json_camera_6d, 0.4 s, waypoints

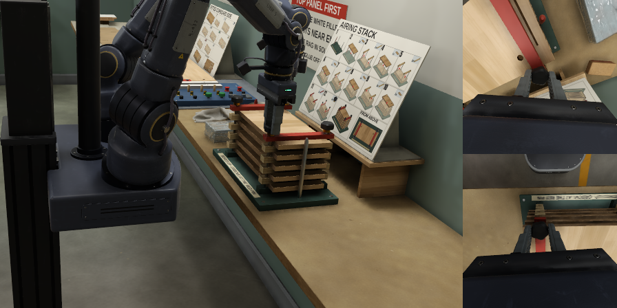R 97 -65 1341, -8 93 36, -39 -36 85, 29. L 160 -164 1606, -7 93 36, 23 -33 91, 29. Base. Camera 606, 8 -93 -36
{"right": {"position": [0.097, -0.065, 1.341], "rotation": [-0.918, 0.072, -0.390, -0.389, -0.362, 0.847], "gripper": 0.029}, "left": {"position": [0.160, -0.164, 1.606], "rotation": [-0.971, -0.146, 0.192, 0.231, -0.333, 0.914], "gripper": 0.029}, "base": [0.000, 0.000, 0.000]}

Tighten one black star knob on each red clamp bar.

{"right": {"position": [0.098, -0.065, 1.340], "rotation": [-0.879, -0.237, 0.414, 0.470, -0.286, 0.835], "gripper": 0.000}, "left": {"position": [0.160, -0.164, 1.606], "rotation": [-0.450, -0.348, 0.823, 0.890, -0.096, 0.446], "gripper": 0.000}, "base": [0.000, 0.000, 0.000]}
